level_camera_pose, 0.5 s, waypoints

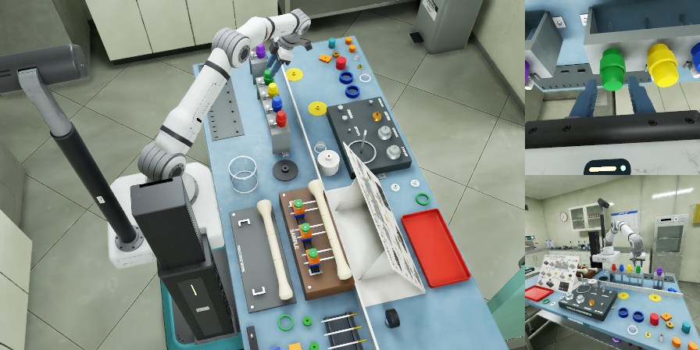R -33 1279 1369, -46 88 -9, 21 1 -98, 42. Base. Camera 1466, -4 82 56, 100 5 0
R492820592454588491521501402042 B500500500

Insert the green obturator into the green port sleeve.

R499803594454588491521500402042
